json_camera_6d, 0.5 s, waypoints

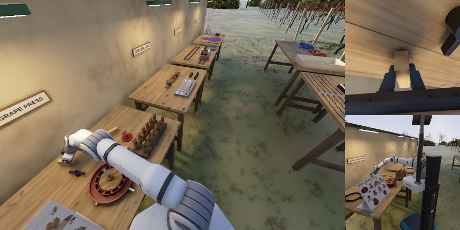R -686 299 866, -50 69 53, 13 66 -74, 25. Base. Camera 844, 0 -75 -67
{"arm": {"position": [-0.686, 0.299, 0.866], "rotation": [0.855, 0.303, 0.421, 0.129, 0.662, -0.738], "gripper": 0.025}, "base": [0.000, 0.000, 0.000]}

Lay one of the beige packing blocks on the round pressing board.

{"arm": {"position": [-0.608, 0.275, 0.815], "rotation": [0.790, 0.149, 0.595, 0.397, 0.615, -0.681], "gripper": 0.000}, "base": [0.000, 0.000, 0.000]}
